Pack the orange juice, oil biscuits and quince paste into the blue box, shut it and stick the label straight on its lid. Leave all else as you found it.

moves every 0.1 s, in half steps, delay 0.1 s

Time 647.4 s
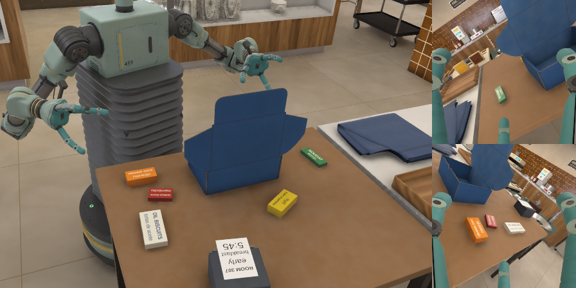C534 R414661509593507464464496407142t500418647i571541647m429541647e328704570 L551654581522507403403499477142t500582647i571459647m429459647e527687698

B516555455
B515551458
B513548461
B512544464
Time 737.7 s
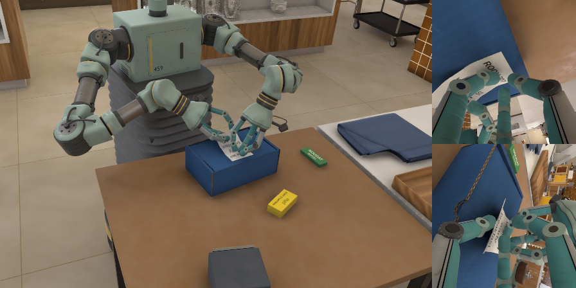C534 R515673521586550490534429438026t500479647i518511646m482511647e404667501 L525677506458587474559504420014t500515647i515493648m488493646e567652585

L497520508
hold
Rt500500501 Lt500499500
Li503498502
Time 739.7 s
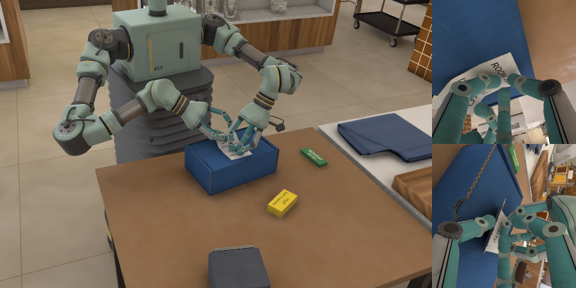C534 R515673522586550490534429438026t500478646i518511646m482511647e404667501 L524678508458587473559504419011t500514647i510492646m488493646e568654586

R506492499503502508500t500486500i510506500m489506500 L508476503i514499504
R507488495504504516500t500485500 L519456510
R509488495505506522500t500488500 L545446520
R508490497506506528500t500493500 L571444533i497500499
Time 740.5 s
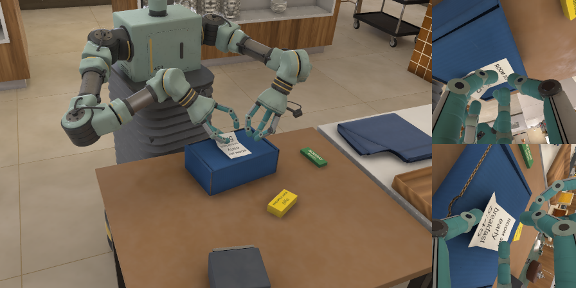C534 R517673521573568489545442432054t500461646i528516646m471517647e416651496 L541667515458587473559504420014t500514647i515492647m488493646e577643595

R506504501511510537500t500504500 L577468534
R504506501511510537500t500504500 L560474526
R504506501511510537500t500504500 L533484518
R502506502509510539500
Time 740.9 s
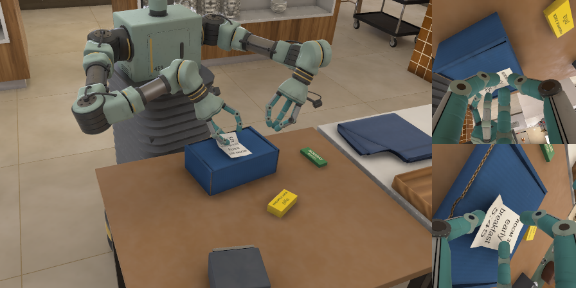C534 R517674520558581490551454427051t500465646i529516646m471517647e423643496 L553662520457586473559504419013t500514647i513493647m488493646e580639600

R502506500509510539500 L502496504
R502506500509510537500
R502508502509510537500
R502508502509508535500
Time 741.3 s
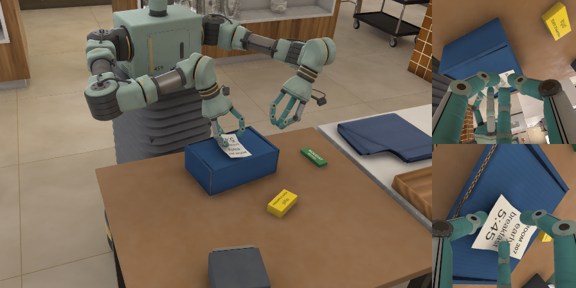C534 R518676520536593492555472421050t500467646i529516646m471517647e434631497 L555661521458587473559504419013t500514647i513493647m488493646e581638601

R502508502508508533500t500500501
R500508500508508531500
R500508500508508531500
R500508500508508529500
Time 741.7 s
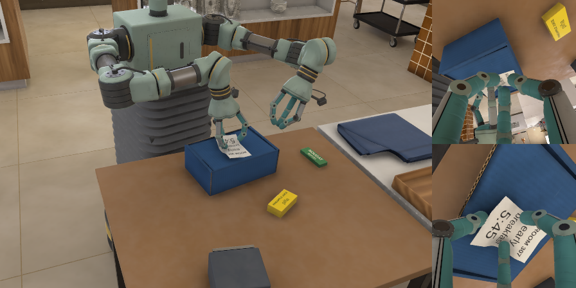C534 R518678521519598495555485418050t500467647i529516646m471517647e441626500 L555661521458587473559504419013t500514647i513493647m488493646e581638601

R500508502508508527500
R500506502507506521500
R498506502504504514500t500500499
Rm498498501
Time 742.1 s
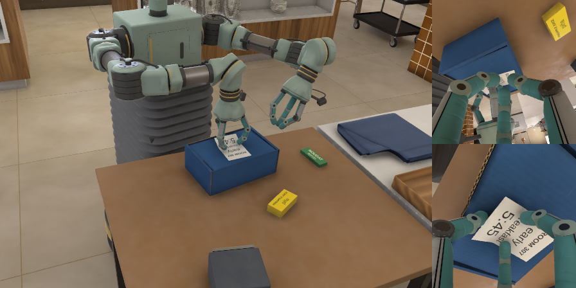C534 R518679520503600499553498415050t500467647i529516646m473518646e448622503 L555661521458587473559504419013t500514647i513493647m488493646e581638601

hold
Rm497498501
hold
R498498500500500500500i500501501
Rm497498501
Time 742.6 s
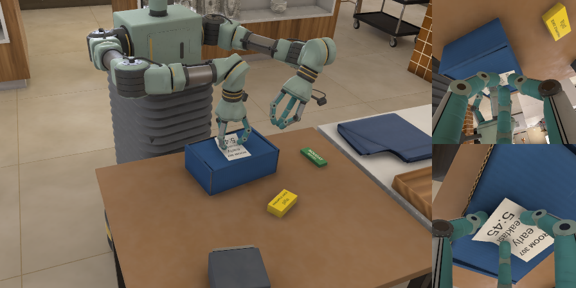C534 R518679520500600499552499415049t500467646i529516646m473517646e449621504 L555661521458587473559504419013t500514647i513493647m488493646e581638601

Rm497498501
Ri500501501
hold
R496498501
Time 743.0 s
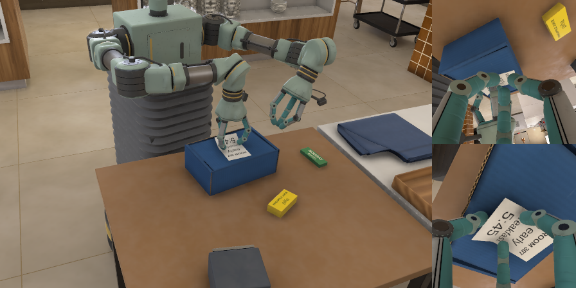C534 R518679520500600499553499415050t500467646i528516647m471515647e449621504 L555661521458587473559504419013t500514647i513493647m488493646e581638601

Rm499500500
Rm499501500
R498498500m500501500
Rt500493500i507505500m496505500
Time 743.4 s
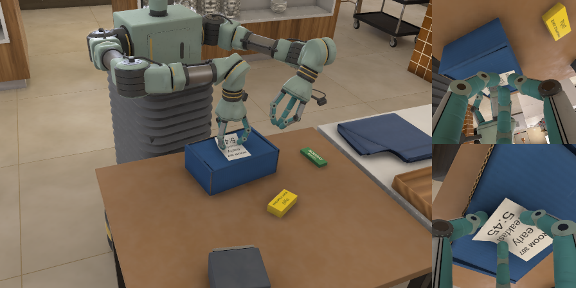C534 R518679520500600499553499415051t500467646i528516647m470515647e449621504 L555661521458587473559504419013t500514647i513493647m488493646e581638601

Rt500490501i511508500m493506500
Rt500491500i513508499
Ri510506499m495503499
Ri507504499
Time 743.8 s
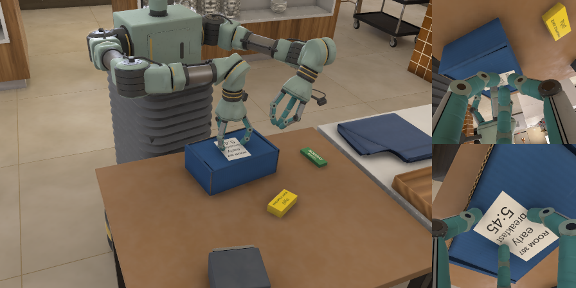C534 R518679520500600499553499415071t500457647i540524646m464521647e449621504 L555661521458587473559504419013t500514647i513493647m488493646e581638601

Ri499499500
Ri496497500
hold
hold
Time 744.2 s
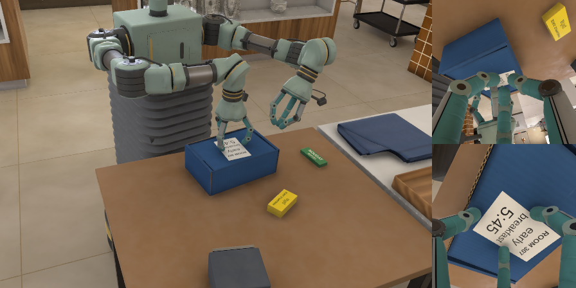C534 R518679520500600499552499415072t500457646i539523646m462522646e449621504 L555661521458587473559504419013t500514647i513493647m488493646e581638601

hold
hold
hold
R496498501
R494498501502500500500
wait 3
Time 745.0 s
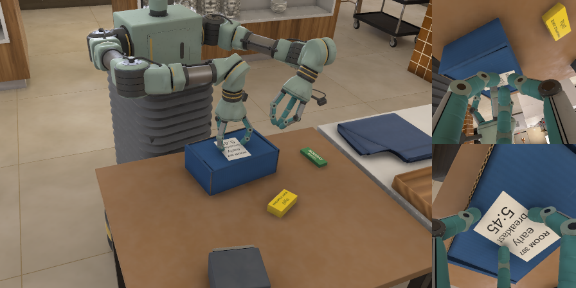C534 R517679520500600500553500415071t500457646i538522646m462522646e449621504 L555661521458587473559504419013t500514647i513493647m488493646e581638601

R500488498t500506500m505497500 L502486518t500507500i505497500m494496501
R501482496498500498500t500501500i498499500m501499500 L509474535t500515500i513493500m487492501
R506482487496500497500t500505499i493496499m506497499 L515462553t500522500i519489500m480488500
R510490485494500497500t500507498i489493498m509495498 L516458560
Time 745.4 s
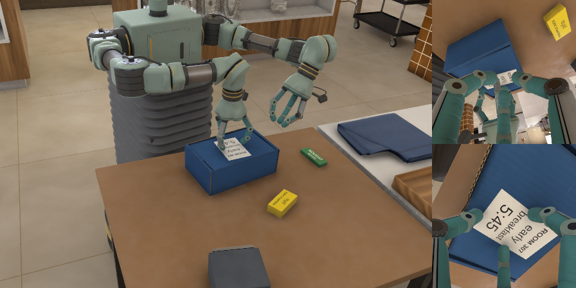C534 R518678520500600500552499415067t500460646i537522646m465520646e449620504 L556659524458587473559504420030t500524647i520489647m480489647e582638603

R510502483494500497500t500504500i496498500m504498500 L518456562
R507514489t500503501i497498501m502499501 L518456562
R501522494t500498501i501501501m498501501 L515458556
R498522498t500504499i495497499m505497499 L512464549
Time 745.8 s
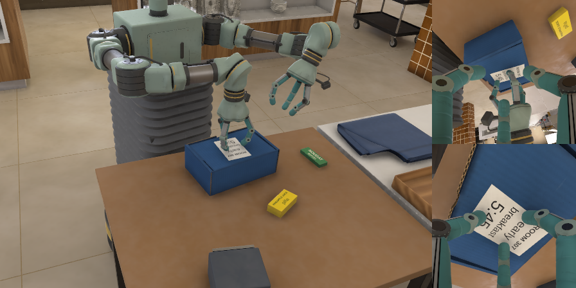C534 R520679517502600497552496415055t500465646i530518646m470518646e450621504 L560652534458587473559504420059t500537647i532482647m467481646e585634611

R498516500t500502500i498499500m502499500 L508474533
R496514501t500504500i496498500m504498500
Rt500507499i492495498m507496498
R498510498t500511497i487492496m513493496
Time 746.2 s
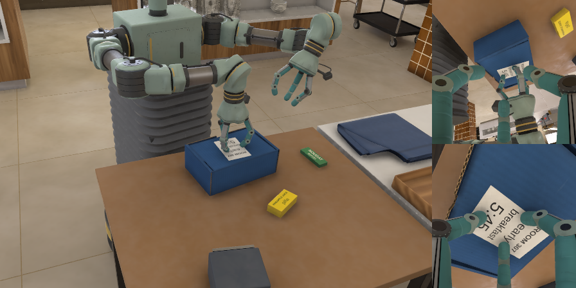C534 R520679517502600497553496415051t500466646i528517646m471517645e450622504 L561648540458587473559504420059t500538647i532482647m467481646e587632616

R501494492t500511497
R508476483t500510498i492495498m508495498
R516474470t500493503i510506504m490505504
R518482467t500491504
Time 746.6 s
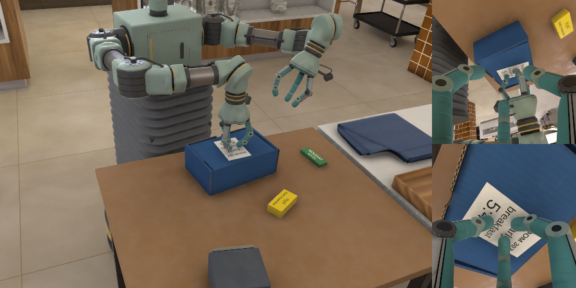C534 R521678515502600497552497415025t500477643i516509642m483510642e450621504 L562649539458587473559504420059t500538647i532482647m467481646e587632616

R511494474t500492503
hold
R499498496
hold
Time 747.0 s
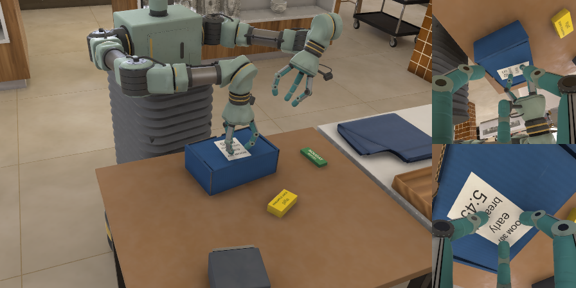C534 R523677511502600497552496415049t500467647i528516647m472516646e452621505 L562649539458587473559504419059t500538647i532482647m467481646e587632616

hold
R496500497
R495504491
R494510489
R495512493
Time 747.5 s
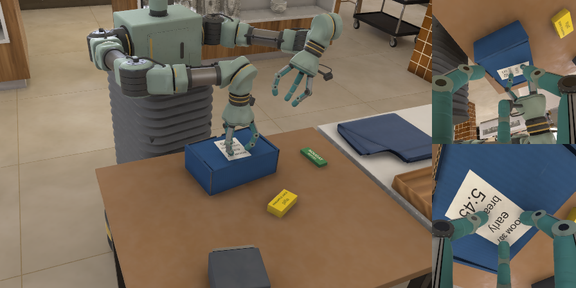C534 R523678510502600497553496415049t500467647i528516647m471516646e452621505 L562649539458587473559504419059t500538647i532482647m467481646e587632616

R496510499
R496506501
R498506500500498500500
R498506500500494500500i501500500
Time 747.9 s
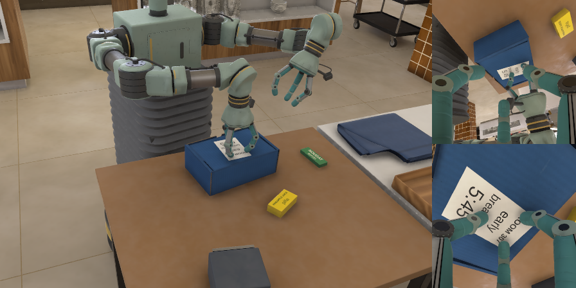C534 R523679510502600496552496415049t500467647i528517646m471516646e451622505 L561649539458587473559504419059t500538647i532482647m467481646e587632616

R500506502500490500500t500499500
R500506502500488500500
R502506504500486500500m501501501
R502506504500484500500m502502501
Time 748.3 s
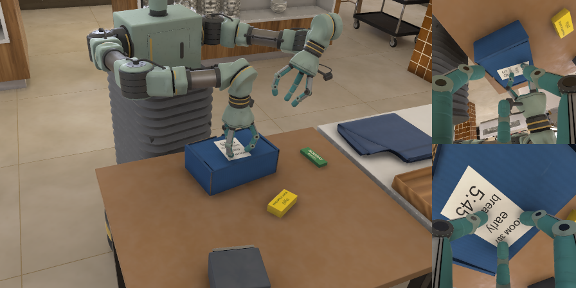C534 R523679510502600497557496418050t500467646i528516646m470515646e452623505 L561649539458587473559504419059t500538647i532482647m467481646e587632616

R502506504500486500500i502500501
R502506504500488500500m502503501
R501506504502490500500
Rm502504501
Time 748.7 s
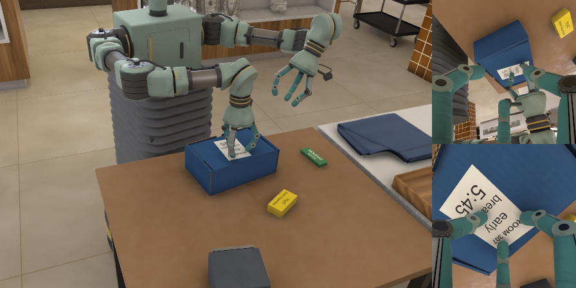C534 R524679510502600496562495422050t500466647i528516646m471515646e452623505 L561649539458587473559504419059t500538647i532482647m467481646e587632616

hold
Rm502504501
Rt500501500
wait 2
R497490504500502498500t500495500i507503501m496506501
R495476509498504496500i508504501m495507501
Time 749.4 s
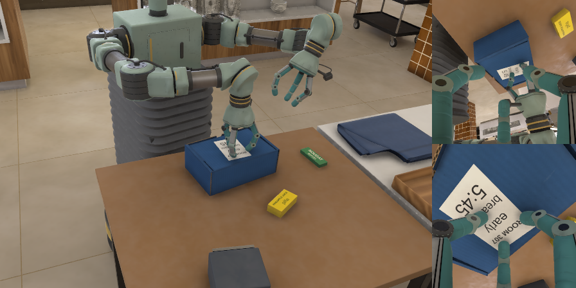C534 R524679510502600496564496423049t500467647i528516647m472516647e452624505 L561649539458587473559504419059t500538647i532482647m467481646e587632616

R492472515493508493500i507504500m494506500
R489476522489512491500i501501499m497500499
R485484524487516490500m499497499
R483492526485516490500i498499500
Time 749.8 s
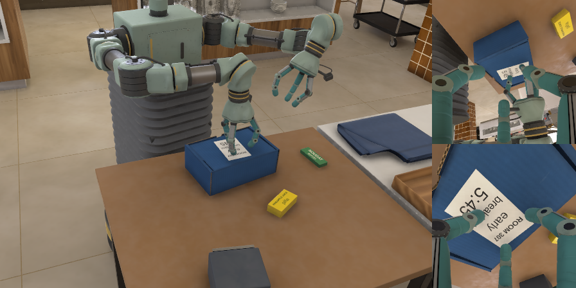C534 R524676512505600493561491421063t500462647i535520647m467522647e451620505 L562649539458587473559504420059t500538647i532482647m467481646e587632616

R485500524487514490500
R488508520489512491500
R492518513493508493500
R495522507
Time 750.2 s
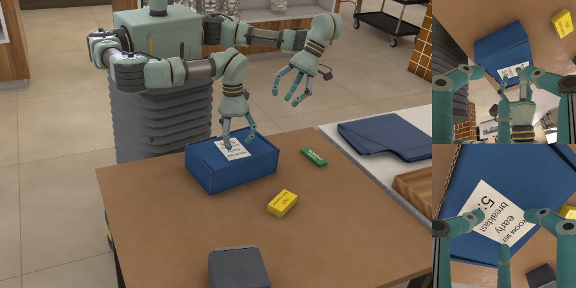C534 R522676516510598484553481417061t500462647i533519647m467519646e448618504 L562649539458587473559504420059t500538647i532482647m467481646e587632616

R494518503498502500500
hold
hold
R498504498
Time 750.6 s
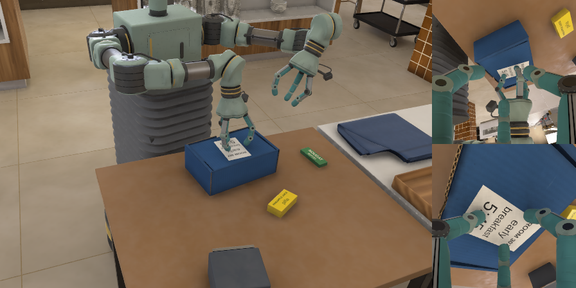C534 R521678517511598482551479416059t500464646i533519647m467519646e448619504 L561649539458587473559504419059t500538647i532482647m467481646e587632616

R498484496t500497501
R494458497500500498500e496486501
R481432496499500494500t500497501e475468495
R465418494501500490500t500500501
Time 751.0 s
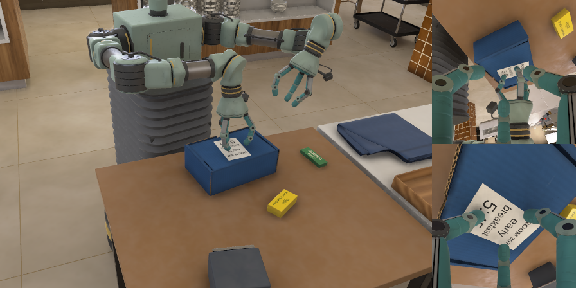C534 R521675516510598483551480416061t500462647i533519647m467519646e447616504 L562649539458587473559504419059t500538647i532482647m467481646e587632616

R436420490504498483500t500501500
R413430483505498479500
R394442477507498475500
R388448476507498473500e348518465
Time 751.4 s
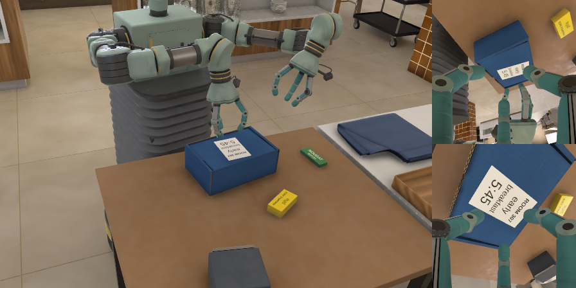C534 R511662514520597484549476416061t500462647i533519647m467519646e430611499 L562649539458587473559504419059t500538647i532482647m467481646e587632616

R384450477509498473500
R384452479509496473500
R386452479509498473500
R392454480507498473500
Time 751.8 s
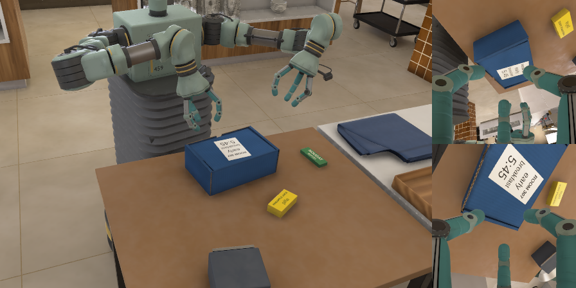C534 R493654510536593489547472416061t500462647i533519647m467519646e403615496 L561649539458587473559504419059t500538647i532482647m467481646e587632616

R407460482507498477500
R426468486504498483500
R455480492503498490500
hold
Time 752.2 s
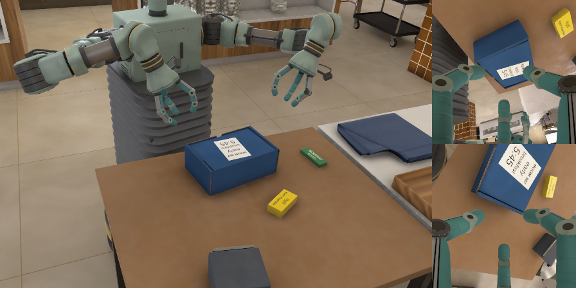C534 R478648507548588493544469415061t500462647i533519647m467519646e384619499 L561649539458587473559504420059t500538647i532482647m467481646e587632616

hold
hold
hold
hold
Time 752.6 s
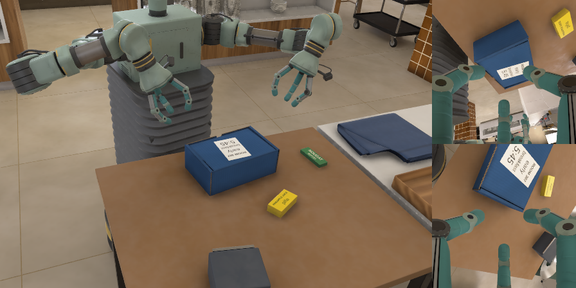C534 R477647507549587493544469415061t500462647i533519647m467519646e383619499 L561649539458587473559504420059t500538647i532482647m467481646e587632616

hold
hold
hold
hold
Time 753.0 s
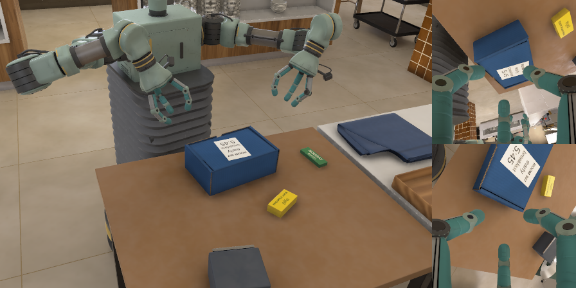C534 R477647507549587493543469415061t500462647i533519647m467519646e383619499 L561649539458587473559504419059t500538647i532482647m467481646e587632616

hold
hold
hold
hold
